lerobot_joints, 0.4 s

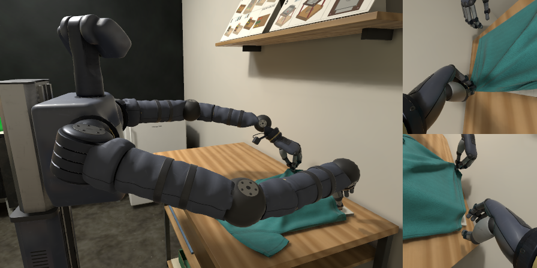R joints 72 21 -63 44 97 -45 -60, 776 -123 882, 36 11 -93, 45 85 28, 32, tips 15 23 125, 21 70 125, 4 70 125, -12 71 122, -28 72 109. L joints 87 23 -99 49 107 -35 -39, 774 148 884, 29 8 -95, -60 79 -12, 0, tips 14 -44 124, 22 -53 127, 3 -44 123, -13 -47 122, -28 -49 109. Torso joints 628. Base. Camera 204 -758 1300, 19 95 -26, 98 -20 -1
{"right_j1.pos": 71.8, "right_j2.pos": 20.7, "right_j3.pos": -62.7, "right_j4.pos": 44.0, "right_j5.pos": 97.0, "right_j6.pos": -44.8, "right_j7.pos": -60.4, "right_grip.pos": 33, "right_thumb_x.pos": 14.9, "right_thumb_y.pos": 23.2, "right_thumb_z.pos": 124.5, "right_index_x.pos": 21.2, "right_index_y.pos": 70.1, "right_index_z.pos": 125.3, "right_middle_x.pos": 4.2, "right_middle_y.pos": 70.4, "right_middle_z.pos": 125.1, "right_ring_x.pos": -12.3, "right_ring_y.pos": 70.7, "right_ring_z.pos": 122.0, "right_little_x.pos": -27.6, "right_little_y.pos": 72.5, "right_little_z.pos": 109.1, "left_j1.pos": 87.3, "left_j2.pos": 23.3, "left_j3.pos": -99.1, "left_j4.pos": 48.8, "left_j5.pos": 107.1, "left_j6.pos": -35.4, "left_j7.pos": -39.5, "left_grip.pos": 0, "left_thumb_x.pos": 13.6, "left_thumb_y.pos": -44.2, "left_thumb_z.pos": 123.9, "left_index_x.pos": 22.4, "left_index_y.pos": -53.4, "left_index_z.pos": 126.6, "left_middle_x.pos": 3.3, "left_middle_y.pos": -43.7, "left_middle_z.pos": 122.7, "left_ring_x.pos": -12.8, "left_ring_y.pos": -46.8, "left_ring_z.pos": 121.8, "left_little_x.pos": -27.6, "left_little_y.pos": -49.1, "left_little_z.pos": 109.0, "t1.pos": 627.8, "forward.pos": 0.0, "left.pos": 0.0, "turn_left.pos": 0.0}

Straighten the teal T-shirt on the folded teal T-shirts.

{"right_j1.pos": 72.9, "right_j2.pos": 26.2, "right_j3.pos": -64.5, "right_j4.pos": 55.5, "right_j5.pos": 94.0, "right_j6.pos": -46.8, "right_j7.pos": -48.0, "right_grip.pos": 33, "right_thumb_x.pos": 15.1, "right_thumb_y.pos": 23.1, "right_thumb_z.pos": 124.5, "right_index_x.pos": 21.2, "right_index_y.pos": 70.2, "right_index_z.pos": 125.3, "right_middle_x.pos": 4.2, "right_middle_y.pos": 70.8, "right_middle_z.pos": 125.0, "right_ring_x.pos": -12.3, "right_ring_y.pos": 70.8, "right_ring_z.pos": 121.9, "right_little_x.pos": -27.5, "right_little_y.pos": 72.7, "right_little_z.pos": 109.1, "left_j1.pos": 87.4, "left_j2.pos": 23.3, "left_j3.pos": -99.1, "left_j4.pos": 48.9, "left_j5.pos": 107.1, "left_j6.pos": -35.4, "left_j7.pos": -39.4, "left_grip.pos": 0, "left_thumb_x.pos": 20.8, "left_thumb_y.pos": -82.5, "left_thumb_z.pos": 100.7, "left_index_x.pos": 18.5, "left_index_y.pos": -26.2, "left_index_z.pos": 113.2, "left_middle_x.pos": 5.5, "left_middle_y.pos": -38.4, "left_middle_z.pos": 119.5, "left_ring_x.pos": -12.8, "left_ring_y.pos": -46.7, "left_ring_z.pos": 121.8, "left_little_x.pos": -27.1, "left_little_y.pos": -49.3, "left_little_z.pos": 108.9, "t1.pos": 627.7, "forward.pos": 0.0, "left.pos": 0.0, "turn_left.pos": 0.0}
